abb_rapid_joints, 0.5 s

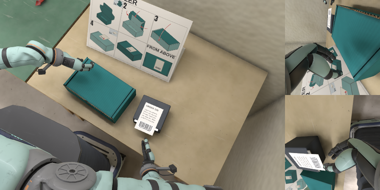R joints 37 74 -121 110 88 50 130, 243 -310 78, 81 58 -8, -9 0 -100, 22, tips 13 22 105, 18 57 105, 3 57 105. L joints 23 33 -50 104 49 -43 -39, 418 36 135, 61 -9 -79, 6 100 -6, 32, tips 13 -17 105, 18 -62 105, 3 -62 106. Torso joints 407. Camera 105 -354 1050, 30 13 -95, 42 -91 1
T_ROB_R: MoveAbsJ [36.6,74.3,-121.2,109.6,88.2,49.8,129.6], vmax, fine, tool0;
T_ROB_R: g_MoveTo 22.4;
T_ROB_R: Set_thumb [12.7,21.8,104.7];
T_ROB_R: Set_index [18.1,56.7,105.4];
T_ROB_R: Set_middle [3.3,56.7,105.3];
T_ROB_L: MoveAbsJ [22.9,32.9,-50.3,103.8,49.2,-43.1,-38.6], vmax, fine, tool0;
T_ROB_L: g_MoveTo 32.0;
T_ROB_L: Set_thumb [12.6,-17.2,104.8];
T_ROB_L: Set_index [17.6,-61.9,105.3];
T_ROB_L: Set_middle [2.9,-61.7,105.6];
Set_torso [407.4];

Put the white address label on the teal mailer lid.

T_ROB_R: MoveAbsJ [39.5,70.7,-119.2,108.9,95.9,46.9,127.1], vmax, fine, tool0;
T_ROB_R: g_MoveTo 22.1;
T_ROB_R: Set_thumb [12.8,21.7,104.7];
T_ROB_R: Set_index [18.1,56.8,105.5];
T_ROB_R: Set_middle [3.3,56.3,105.4];
T_ROB_L: MoveAbsJ [22.8,32.9,-50.3,103.9,49.2,-43.2,-38.6], vmax, fine, tool0;
T_ROB_L: g_MoveTo 31.5;
T_ROB_L: Set_thumb [12.6,-17.1,104.8];
T_ROB_L: Set_middle [3.0,-61.7,105.6];
